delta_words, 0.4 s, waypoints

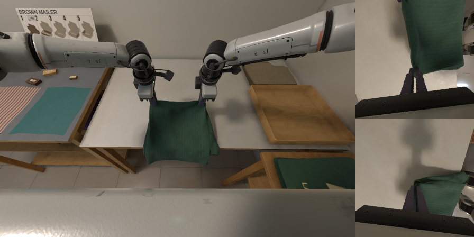R 109 456 399, 0 98 21, 0 21 -98, 7. L -110 457 400, 0 98 20, -1 20 -98, 7. Base. Head 0 56. Camera 1360, 0 83 56, 100 0 0

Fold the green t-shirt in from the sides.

R down 28 away 28 tipaway 2 open 1 L down 28 away 28 tipaway 1 open 1 E500499
